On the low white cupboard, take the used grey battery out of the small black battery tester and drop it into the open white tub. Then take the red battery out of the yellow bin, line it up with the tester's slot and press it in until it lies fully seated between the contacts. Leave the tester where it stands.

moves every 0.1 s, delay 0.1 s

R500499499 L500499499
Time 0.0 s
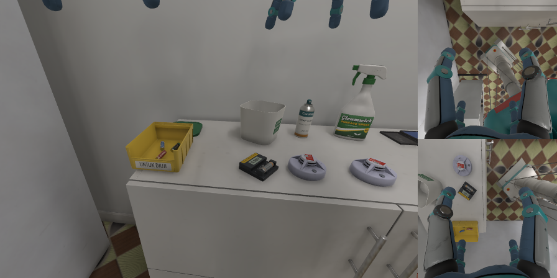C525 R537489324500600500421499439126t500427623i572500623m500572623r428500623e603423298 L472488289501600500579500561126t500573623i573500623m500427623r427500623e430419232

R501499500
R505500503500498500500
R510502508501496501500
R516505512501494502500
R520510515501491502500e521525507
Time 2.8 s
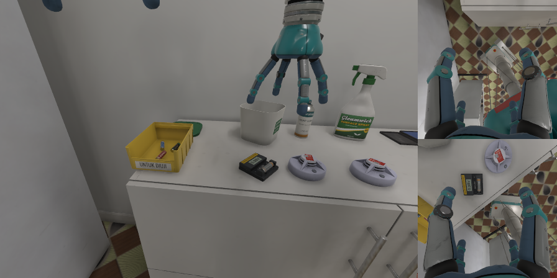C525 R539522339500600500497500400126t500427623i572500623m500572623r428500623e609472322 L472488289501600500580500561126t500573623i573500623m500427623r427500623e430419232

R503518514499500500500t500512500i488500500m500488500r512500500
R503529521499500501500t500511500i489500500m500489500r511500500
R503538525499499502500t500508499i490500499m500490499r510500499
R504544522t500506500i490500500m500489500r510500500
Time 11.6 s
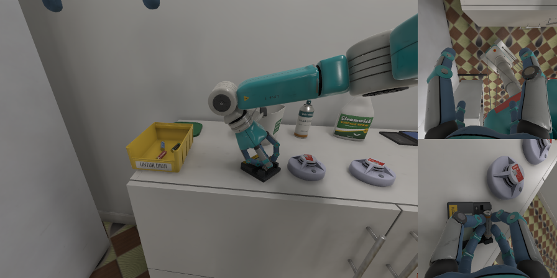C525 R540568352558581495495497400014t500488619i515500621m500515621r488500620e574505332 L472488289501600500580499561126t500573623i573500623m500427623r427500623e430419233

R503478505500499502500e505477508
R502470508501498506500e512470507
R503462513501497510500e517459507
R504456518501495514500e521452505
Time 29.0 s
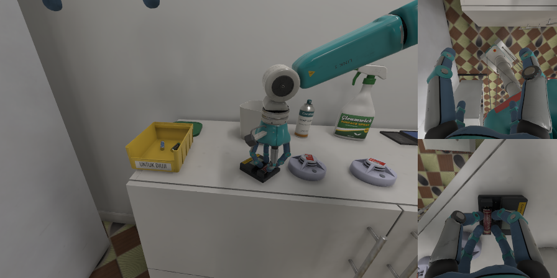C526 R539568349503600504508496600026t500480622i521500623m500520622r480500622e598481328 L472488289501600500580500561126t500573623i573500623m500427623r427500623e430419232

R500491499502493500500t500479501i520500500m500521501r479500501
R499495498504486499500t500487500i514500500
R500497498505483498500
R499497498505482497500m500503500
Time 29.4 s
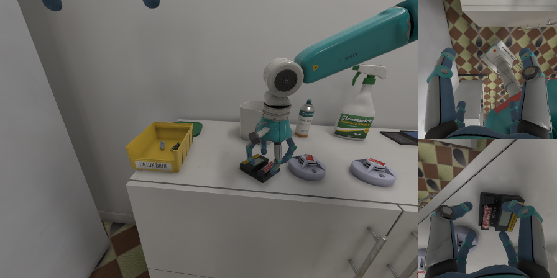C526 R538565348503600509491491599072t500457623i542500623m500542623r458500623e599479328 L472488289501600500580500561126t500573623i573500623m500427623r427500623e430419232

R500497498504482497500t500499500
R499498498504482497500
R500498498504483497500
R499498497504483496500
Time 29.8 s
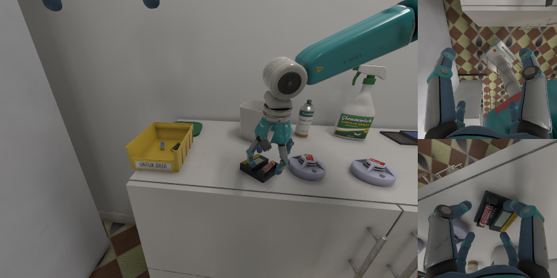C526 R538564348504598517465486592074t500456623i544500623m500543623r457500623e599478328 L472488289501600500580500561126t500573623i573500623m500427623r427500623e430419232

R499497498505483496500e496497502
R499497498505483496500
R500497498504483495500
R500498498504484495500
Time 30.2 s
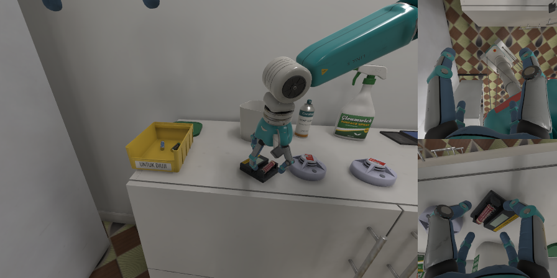C526 R538564347505597525441483579074t500456623i544500623m500543623r457500623e598477329 L472488289501600500580500561126t500573623i573500623m500427623r427500623e430419232

R499498499502490497500
hold
hold
R501499499
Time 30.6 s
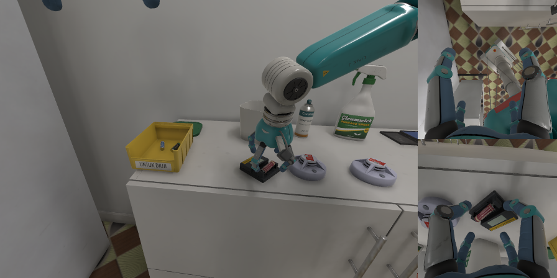C526 R537563347506596527434483573074t500456623i544500623m500543623r457500623e598477329 L472488289501600500580500561126t500573623i573500623m500427623r427500623e430419232

R501500499
R502505499501500500500
R502510500
R501510500
R500508500
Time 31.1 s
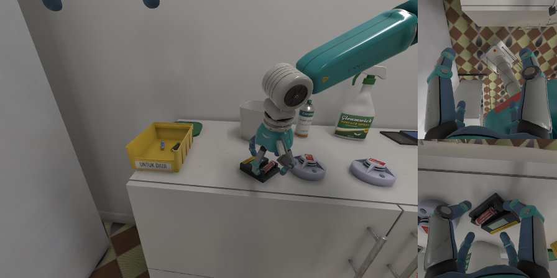C526 R538567347506596528434483573074t500456623i544500623m500543623r457500623e598479329 L472488289501600500580500561126t500573623i573500623m500427623r427500623e430419232

R500506499
R501503499
R501501499
hold
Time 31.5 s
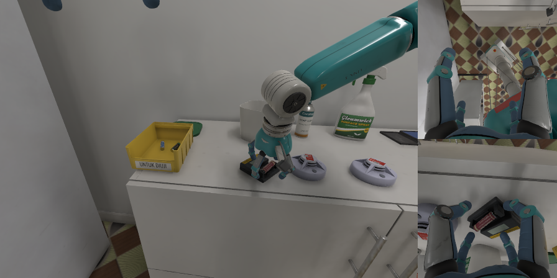C526 R538569347506596528434483573074t500456623i544500623m500543623r457500623e597481329 L472488289501600500580500561126t500573623i573500623m500427623r427500623e430419232

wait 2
R499498500500499500500t500508500i492500500m500492500r508500500
Rt500512500i488500500m500488500r512500500
Rt500512500i488500500m500488500r512500500
R500499500t500505499i493500499m500493499r507500499
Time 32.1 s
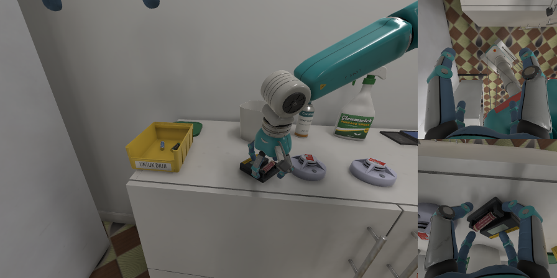C526 R538569347505596528433483573063t500462624i539500624m500538624r462500623e597481329 L472488289501600500580500561126t500573623i573500623m500427623r427500623e430419232

Rt500513495i478500492m500480492r522500492
Rt500523489i463500482m500467483r537500482
R501500500499500500500t500524488i460500478m500466481r540500479
R501501500498500501500t500512494i466500483m500483491r533500484
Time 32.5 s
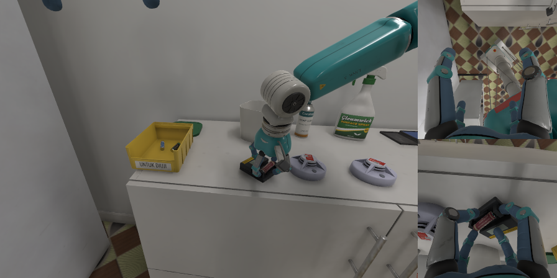C525 R538569348506596528433483573028t500478619i533500622m500519618r468500622e597481329 L472488289501600500580500561126t500573623i573500623m500427623r427500623e430419232

R501501500498500502500t500483509i497500502m500523512r503500502
R501502500498500503500t500480510m500527514r504500501
R502502500498500503500t500483508m500525512r505500501
R502502500497500503500i495500500r507500500
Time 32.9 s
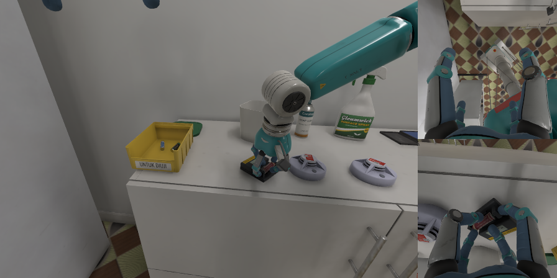C525 R538570348503597526434483573027t500477621i533500624m500517619r466500624e598481329 L472488289501600500580500561126t500573623i573500623m500427623r427500623e430419232

R502503500497500503500r508500500
Ri494500499r509500499
Ri493500499r509500499
R501503500499500501500i492500498m500501500r510500498
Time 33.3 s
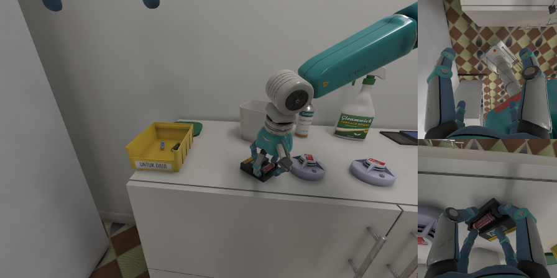C525 R538570348500597523434482573045t500471623i533500624m500529623r466500624e599480328 L472488289501600500580500561126t500573623i573500623m500427623r427500623e430419232

Rr511500498
Ri491500498
Rt500495500i495500498m500505500r507500498
R500501499t500494500i497500498m500506500r505500498
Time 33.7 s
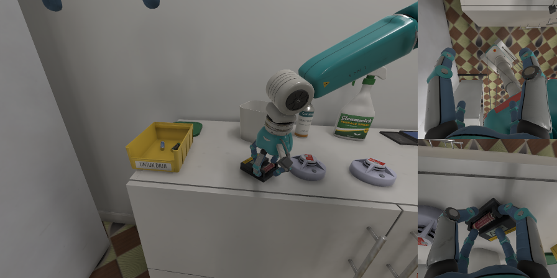C525 R538570348500597523434482573046t500470623i533500624m500530623r467500624e599480328 L472488289501600500580500561126t500573623i573500623m500427623r427500623e430419232

R500499500500500500500r504500498
R500496500i498500498
R500494499r504500498
R500488499r503500498
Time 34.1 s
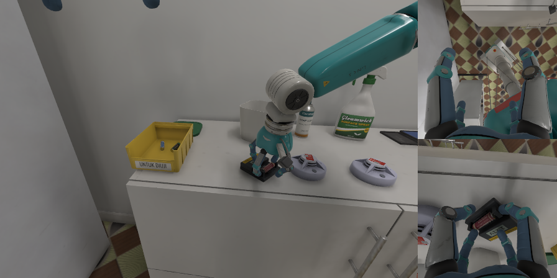C526 R538569348500597523434483573057t500465623i535500623m500535623r467500623e599479328 L472488289501600500580500561126t500573623i573500623m500427623r427500623e430419232

R500485500i498500499
R500489500r502500499
hold
Rr501500500
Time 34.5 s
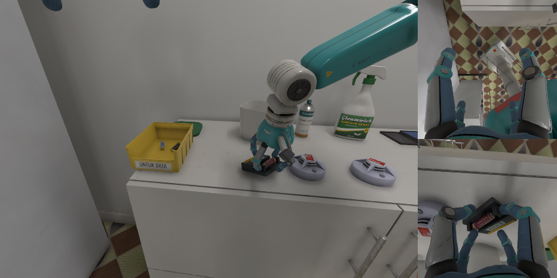C526 R538565348500597523434482573058t500465623i535500622m500535623r467500622e600477328 L472488289501600500580500561126t500573623i573500623m500427623r427500623e430419232

Ri498500500
hold
Rr500500501
Ri500500501r498500501
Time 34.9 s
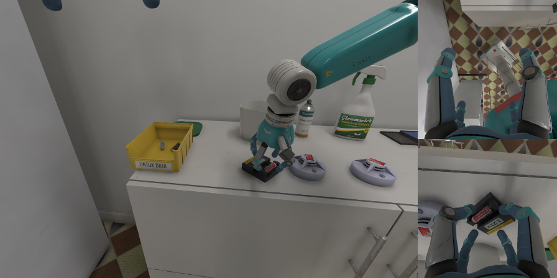C525 R538565348500597523434482573058t500465623i534500622m500535623r467500622e600477328 L472488289501600500580500561126t500573623i573500623m500427623r427500623e430419232

Ri502500501
R501499500499502500500t500506500i495500501m500494500r505500500
R501498500498509502500t500512500i488500500m500488500r512500500
R502498501496515503500t500512500r512500500
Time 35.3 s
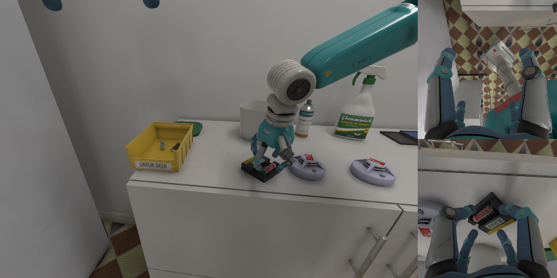C526 R538565348500598522439483577049t500470623i531500623m500531623r469500623e600477328 L472488289501600500580500561126t500573623i573500623m500427623r427500623e430419232

R503499501495517503500t500512500i487500500m500488500r512500500
R503499501495518503500t500512500i487500500m500488500r513500500
R503498501495518503500t500512500i488500500m500488500r513500500
R503498501495518503500t500503499i496500498m500496499r504500498
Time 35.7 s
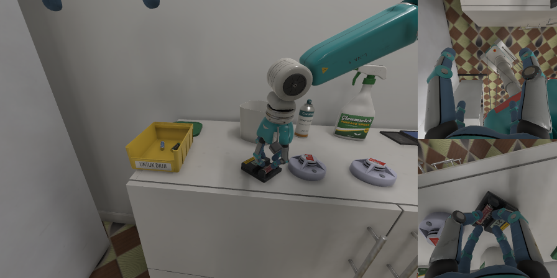C526 R539565348501599514462487592020t500484623i516500624m500518624r483500624e601477327 L472488289501600500580500561126t500573623i573500623m500427623r427500623e430419232

R502498501495518503500t500512494i482500490m500482491r518500490
R502499501495518502500t500503500i497500500m500495500r503500500
R503499501495518501500t500509496i487500494m500487494r513500494
R503498500495518501500t500515491i480500486m500480486r521500486
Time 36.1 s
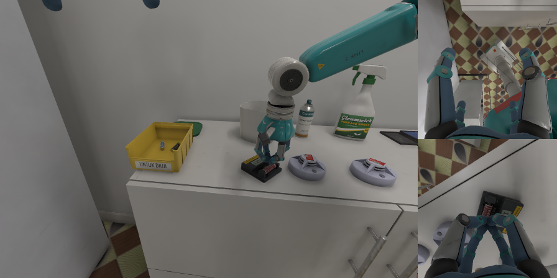C526 R540565349500600506488494599005t500491622i508500621m500509621r492500621e601477327 L472488289501600500580500561126t500573623i573500623m500427623r427500623e430419232

R503498501496518501500t500498501i503500502m500502501r497500502
R503499501496516500500t500499501i502500501m500500501r498500501
R502501500498509500500
R500503499t500498501i503500502m500502501r497500502
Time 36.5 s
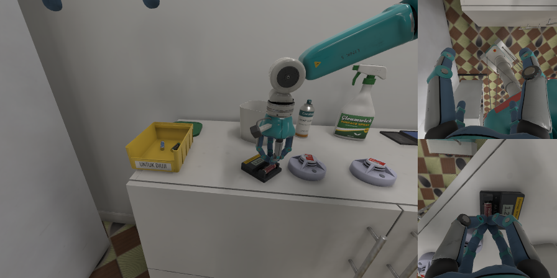C526 R541565349500600500510500600006t500490622i508500621m500509622r492500621e601478327 L472488289501600500580500561126t500573623i573500623m500427623r427500623e430419232

R500504499500500500500t500505498i493500497m500492496r507500497
R500505500t500511494i485500491m500484490r516500491
R500508500t500499501i502500502m500502502r498500502
R501510499
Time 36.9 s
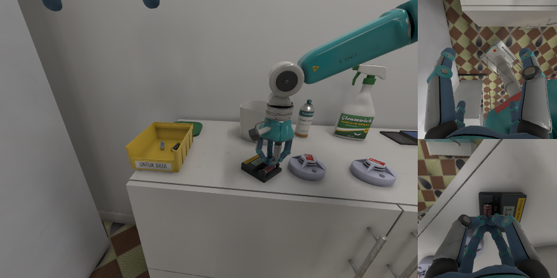C525 R541567349500600500510500599001t500493621i506500620m500507621r494500621e600479328 L472488289501600500580500561126t500573623i573500623m500427623r427500623e430419232

R501511499m500503502
R502514499i504500502m500503502r496500502
R502517499r495500502
R502520499i505500503
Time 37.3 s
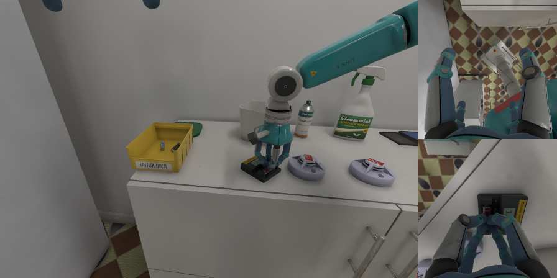C525 R540569350500600501510499599006t500490623i507500621m500509622r492500621e600481329 L472488289501600500580499561126t500573623i573500623m500427623r427500623e429419233

Ri506500503m500503502r494500503
R502520499i507500503m500504502
Rt500499501i507500504m500504503r493500504
Rt500500501i504500502m500501501r497500502
R502515499t500501500i502500502m500500501r498500502
R502500499t500500501i503500502m500501501r497500502e499494501
R502487499t500497501i505500502m500504501r495500502e501488500
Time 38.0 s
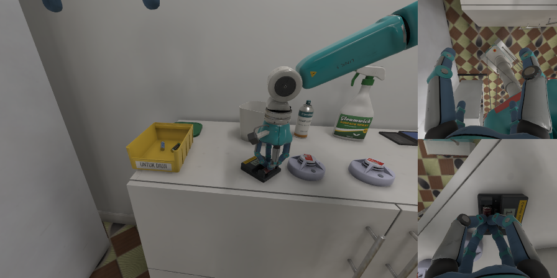C525 R540569350500600501510499600006t500490622i508500621m500509622r492500621e600479329 L472488289501600500580499561126t500573623i573500623m500427623r427500623e430419233

R501486500t500496500i506500501m500505501r494500501e502493499
R500491498i504500501
Rt500498500
hold
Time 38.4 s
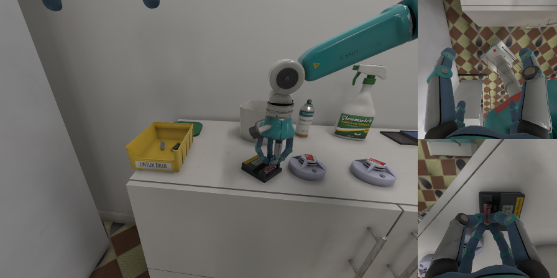C525 R541565349501600500510500600013t500487623i513500623m500513623r487500623e600477328 L472488289501600500580500561126t500573623i573500623m500427623r427500623e430419232

Ri501500500
Rt500498500i503500500m500502500r498500500
R501487498t500490500i511500500m500510500r490500500
R500472496t500482500i519500500m500518500r482500500
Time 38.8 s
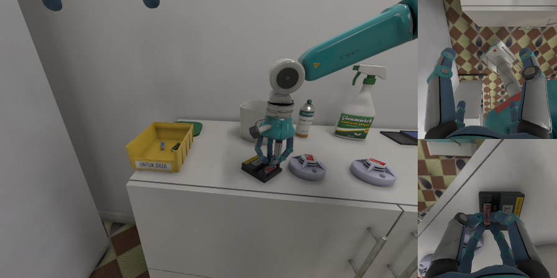C526 R541565349500600500510500600016t500486623i514500623m500514623r486500623e600477327 L472488289501600500580500561126t500573623i573500623m500427623r427500623e430419232

R501464492t500475500i525500500m500525500r475500500
R503464486500501500500i520500500m500521500r479500500
R505467481i513500500
R506469478500500501500m500506500r494500500
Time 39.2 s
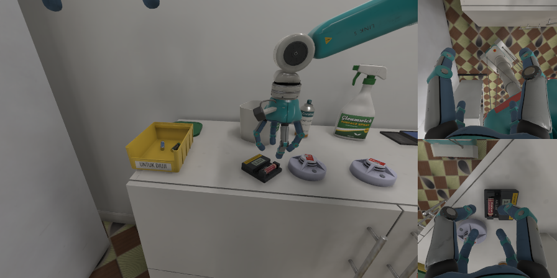C526 R541552346500600500510500599060t500462623i536500623m500536623r464500623e604470325 L472488289501600500580500561126t500573623i573500623m500427623r427500623e430419232

R504479483
R502491493
R500498499
R500499500
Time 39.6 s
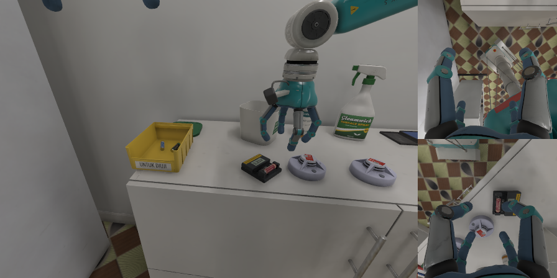C525 R543544340500600501510499599070t500458623i541500623m500541623r459500623e608464322 L472488289501600500580500561126t500573623i573500623m500427623r427500623e430419232

hold
hold
hold
hold
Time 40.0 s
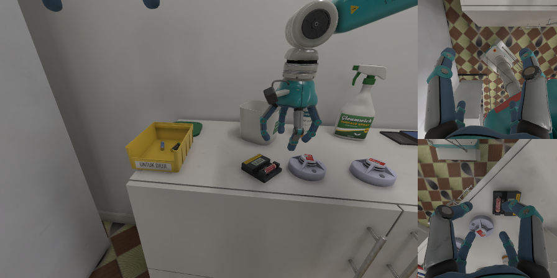C526 R543544340500600500510500599070t500458623i541500623m500541623r459500623e608464321 L472488289501600500580500561126t500573623i573500623m500427623r427500623e430419232

hold
hold
hold
hold
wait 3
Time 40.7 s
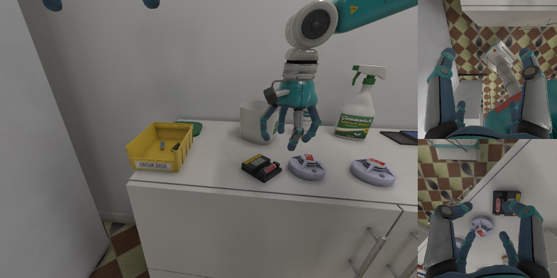C526 R543544340500600500510500599070t500458623i541500623m500541623r459500623e608464321 L472488289501600500580500561126t500573623i573500623m500427623r427500623e430419232

hold
hold
hold
hold
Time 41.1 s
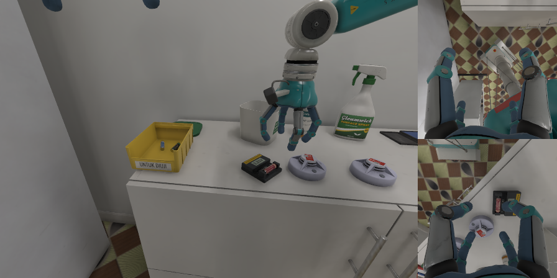C525 R543544340500600500510500599070t500458623i541500623m500541623r459500623e608464321 L472488289501600500580500561126t500573623i573500623m500427623r427500623e430419232

done
